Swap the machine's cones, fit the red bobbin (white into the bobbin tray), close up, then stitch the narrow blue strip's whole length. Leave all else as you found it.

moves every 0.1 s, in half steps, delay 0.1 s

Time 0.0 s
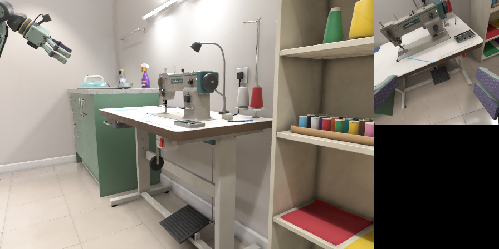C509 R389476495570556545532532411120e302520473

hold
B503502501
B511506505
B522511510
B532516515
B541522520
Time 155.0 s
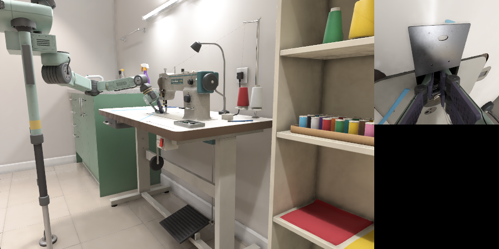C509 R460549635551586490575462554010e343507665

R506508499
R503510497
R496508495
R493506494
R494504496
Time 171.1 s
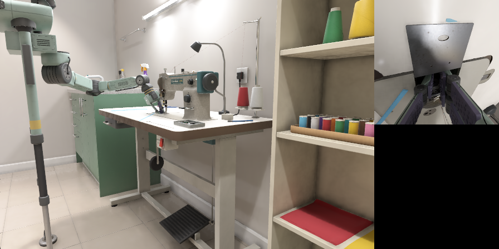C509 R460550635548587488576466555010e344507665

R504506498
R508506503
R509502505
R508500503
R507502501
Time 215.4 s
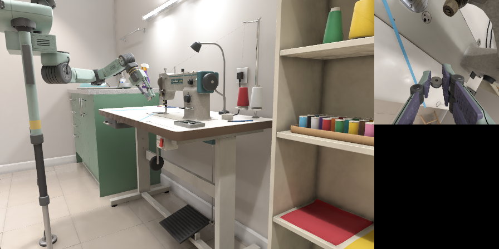C509 R450518590555580477575441470019e353489665

R528498396535552471500
R531502394537552470500
R535506397539550469500
R536508399539550469500
R538508398540548471500
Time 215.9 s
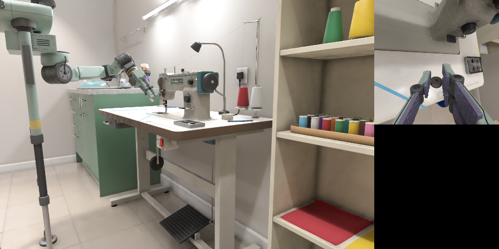C509 R458518561563573475531446422019e376482656

R538510400540546471500
R539510397542548470500e579466427
R537510402540546471500e568462426
R538510400540546471500e565468420
R535510408536542473500e554476425
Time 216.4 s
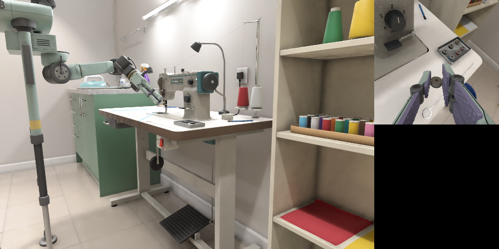C509 R468521533570565471479479404019e398473637

R523506444523528483500
R508500483
hold
hold
R501502502
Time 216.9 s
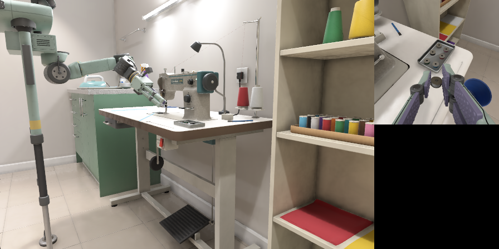C509 R473522520572562467458500409019e406469626

hold
R520506491498504501500
R554516474496512506500
R578524459494516511500
R585524455492518512500e529516456
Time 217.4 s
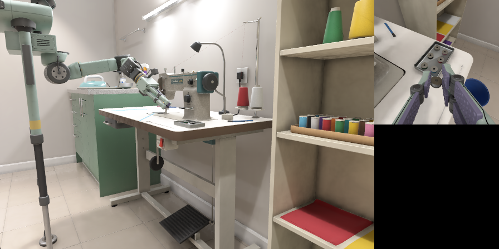C509 R481525517567564462453497412019e408471624

R587524454491520510500e530516449
R585522455493518508500
R577524461493516508500
R562530468494514507500
R541534479495510504500
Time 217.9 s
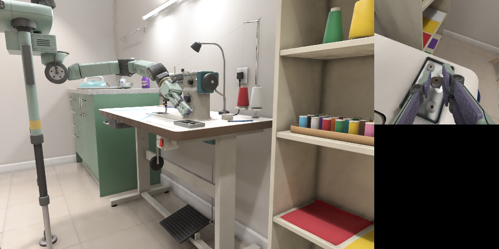C509 R503532505554567448440487421019e416477610

R519536489
R505528498500500500500
R500520500
R501512502
hold
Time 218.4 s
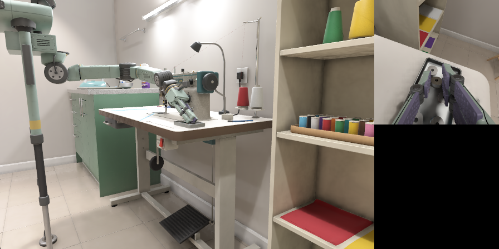C509 R507539503551567446438485423019e418484605

R500500500500500500510
R500500500500500500506
hold
hold
hold
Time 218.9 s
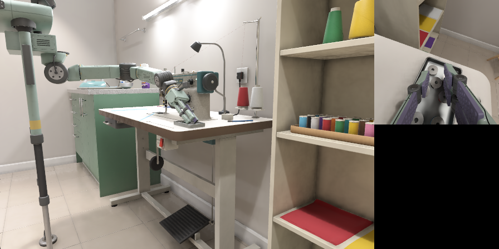C509 R507539503551567446438485423025e418485605

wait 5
R498484501502498499500
R496472502504494498500
R493476503515480495500
R487490506525464493500
R485492507530456489500
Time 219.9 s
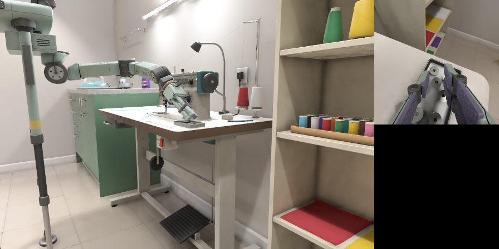C509 R506535504558569457446493416025e418479604

R484494509530454489500
R484494509532454488500
R485494507530458489500
R491496504519472494500
R495500502
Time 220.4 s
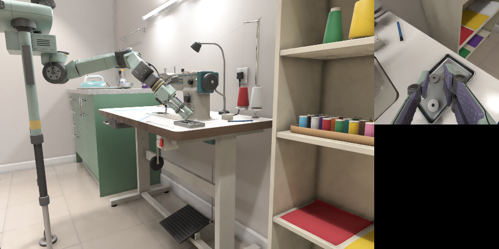C509 R502533506573568502483520404025e420468586

R499502503
hold
R499500498
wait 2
R499500498
hold
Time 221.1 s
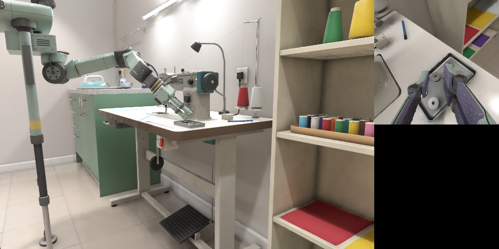C509 R501534506573568505486522403025e420468583

hold
hold
R500508500
R500516500e500500496
R500520500
R501518502
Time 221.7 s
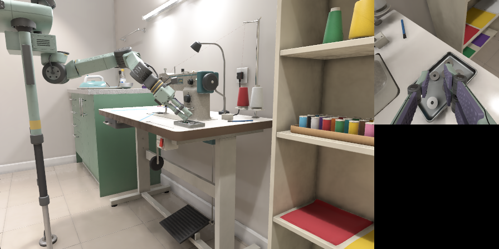C509 R501535506573568505486522403025e420468582

R503512507
R505510515
R507510521
R508510523
R507508515
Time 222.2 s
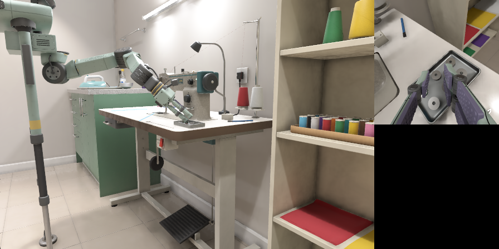C509 R502537508573568504485521403025e420468584

R503506507
R502492504
R501480502499498498500
R498480495485488491500
R492492493471478484500
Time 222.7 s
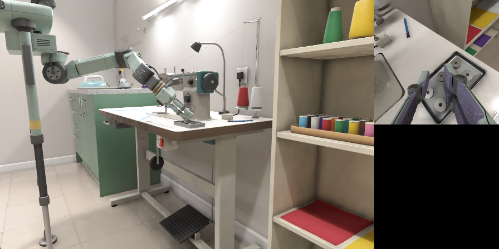C509 R503535510574568504486521403025e420467585

R490504491462472480500
R490508491462470478500
R490508491462468478500
R491508491462472480500
R495506494476484486500
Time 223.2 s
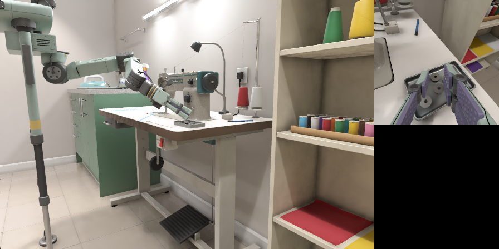C509 R500535508584555504513489401025e421474587

hold
R500500500499498498500
hold
hold
hold
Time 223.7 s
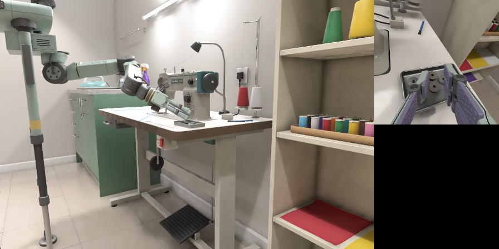C509 R499536507587550505519477404025e422478586

hold
R501500502
R502500504
hold
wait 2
R498514496500498500500e501502488
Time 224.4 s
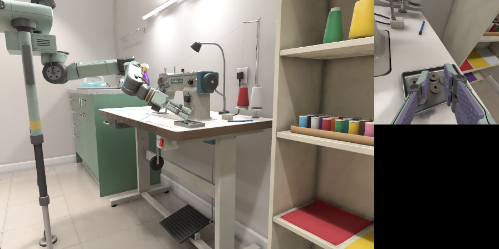C509 R500536507587550505519477404025e422478587

R500528496
R501526497500498500500
R500516500
R497506499
hold
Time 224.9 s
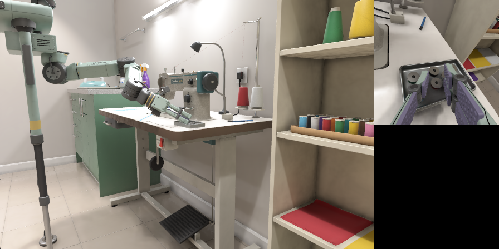C509 R500541507587550507520477405025e422480585

hold
hold
R499500498
R497500499
hold
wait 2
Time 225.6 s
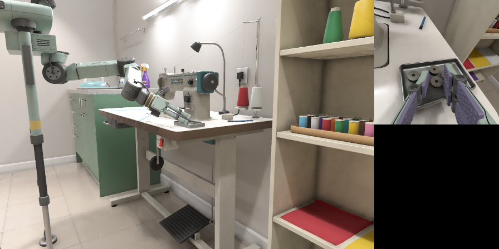C509 R499541506587550507520477405025e422480584

R500500500500500500492
hold
hold
hold
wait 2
R500500500501500502494
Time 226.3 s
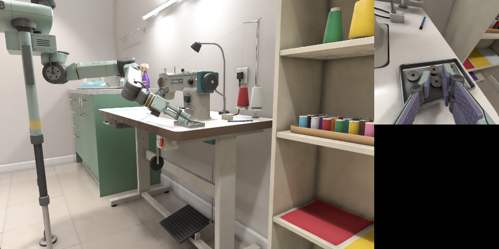C509 R499541506587550506520477405020e422480584

R500496500
R500484500
R500470500
R500470500
R500484500
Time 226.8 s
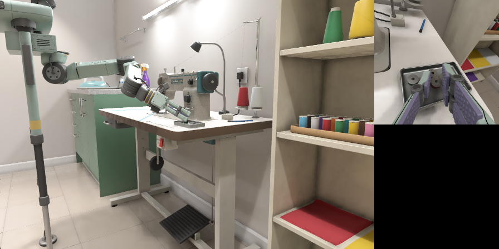C509 R499536506586550507520478405019e422479585

hold
hold
R489464516500504500500
R476432535500510504500e483444560
R456442559500516509500e472440594
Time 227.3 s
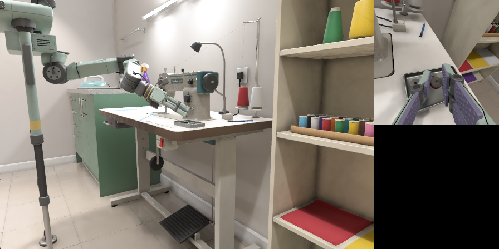C509 R497530509586551505518478404019e421476587

R441470574500522511500e460452616
R435484586500522511500e447460627
R434488587497520512500e438466620
R434486588491512515500e430474617
R438486591484502518500e422480609
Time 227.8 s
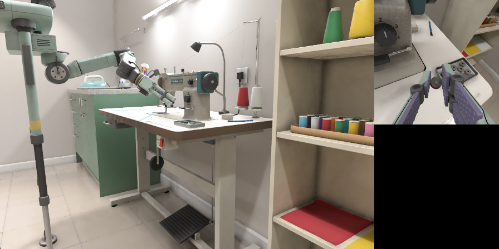C509 R481522530580559488503477403019e409463617

R440488595477492521500e415490604
R443488593470482522500e414502596
R443488598462472528500e406510593
R446488599457464530500e403518583
R449490597457458530500e402524575
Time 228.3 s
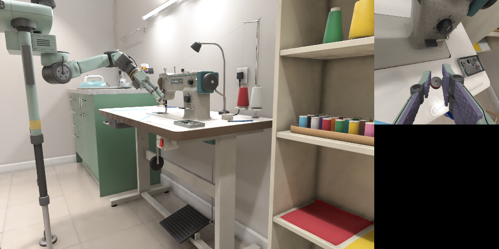C509 R465519555569570482524454414019e386461644

R448492600455454531500e397530568
R452494603453452532500e395532558
R456496603455450531500
R461500605458448530500
R467506607460448529500
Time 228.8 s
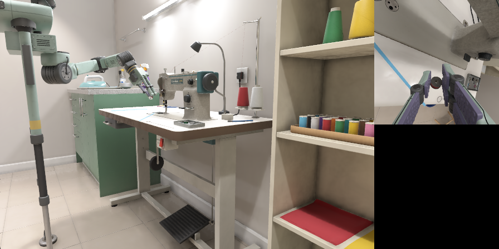C509 R452517582557579478567439458019e359469661

R473510611463446530500
R477514611466444531500
R480516607469446529500
R482518607471446528500
R488522606473448527500
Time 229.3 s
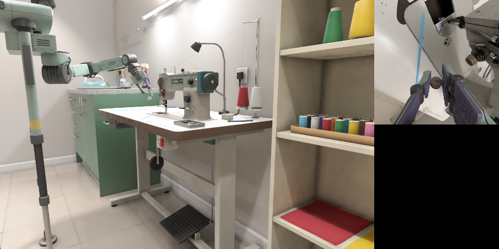C509 R446520611547585477588456517019e338476666

R498526604475450527500
R523536591488460523500
R549548575502474519500
R558554551508486512500
R551554532510492507500
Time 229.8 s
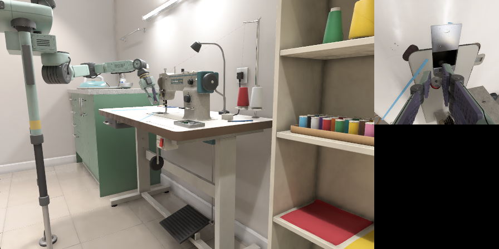C509 R451530636536591480582480553019e339477667

R535548510508498503500
R523540498
R513524494
hold
hold
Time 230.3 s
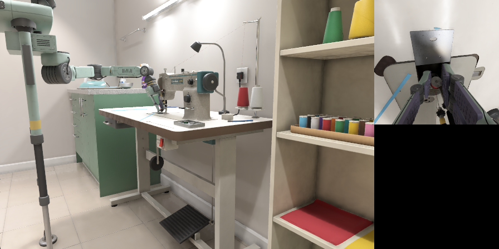C509 R458540638534593484582480554019e349480666

hold
R507516497509498491500
R512530492519498483500
R511530491518498487500
R506522493516496497500
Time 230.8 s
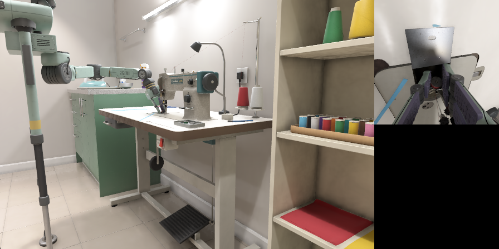C509 R460544637541591493579469552019e348480666

R505518496512496501500
R504516498507498501500
R502514499
R503512497498502501500
R503508497491504500500
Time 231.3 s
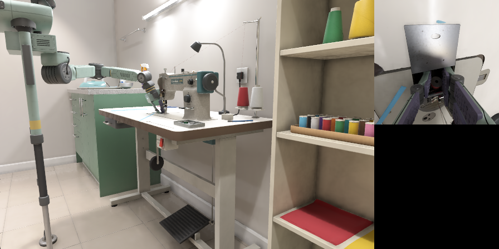C509 R461548636540592500578465552019e351479665

R502504499486506498500
R500502500485508496500
R500502500485508496500
R502502499488506497500
R502502499488504499500
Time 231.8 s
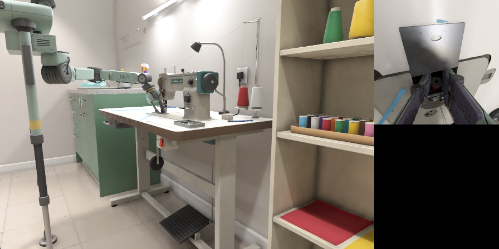C509 R461549635542590486581470551019e348485666

R501502497490502502500
R499502498493498508500
R499500498493496510500
R500500500493498510500
R499500498
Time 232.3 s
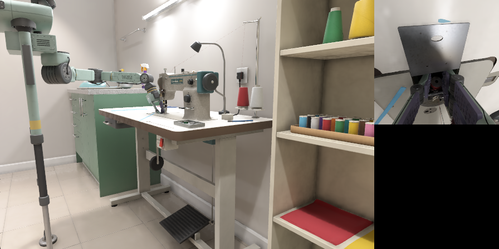C509 R461550635538590479582478553019e349487666

hold
hold
hold
R500502500497496503500
R500502500494492505500
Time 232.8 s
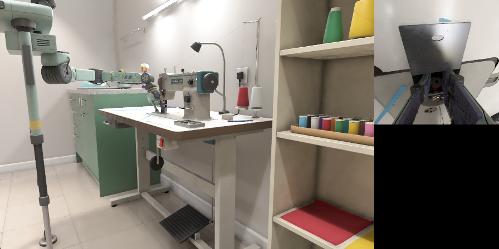C509 R461550635536591478582480554019e350487666

hold
hold
R497502499
hold
hold
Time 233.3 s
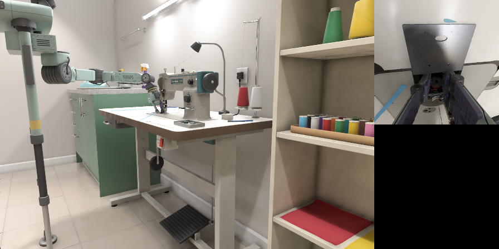C509 R461550635535591477580483557019e350487666

hold
R499500498497496503500
R499500498494492505500
R499502498494492505500
R501502497494494505500
hold
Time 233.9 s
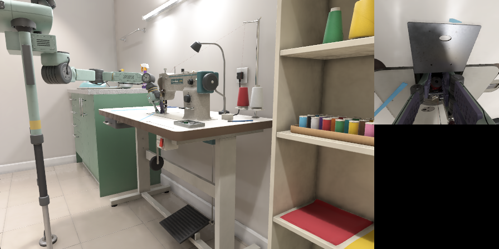C509 R460550634534591475578487561019e351488665

hold
R500500500498500501500
R502500499495500502500
R501500497493498503500
R501502497493496503500
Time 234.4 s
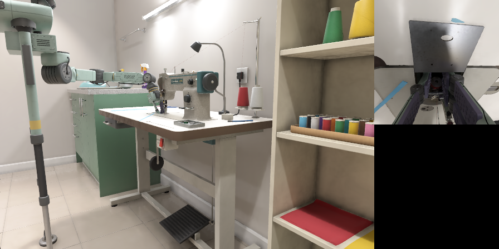C509 R461550634532591473578491562019e352488665

R501502497495494504500
R501502497495494504500
hold
hold
R502500499500500500510
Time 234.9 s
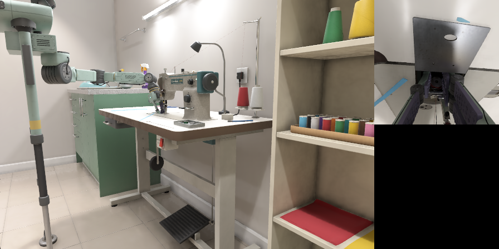C509 R461550634530591470575496566019e353489665

R503500501500500500505
hold
hold
hold
hold
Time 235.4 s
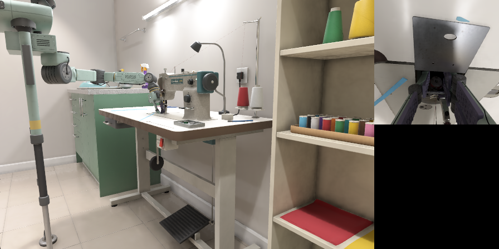C509 R461550634530591470575496565024e353489665

hold
R497492503
R494482505
R490468511
R488460512500500500540
R493456518502502495540
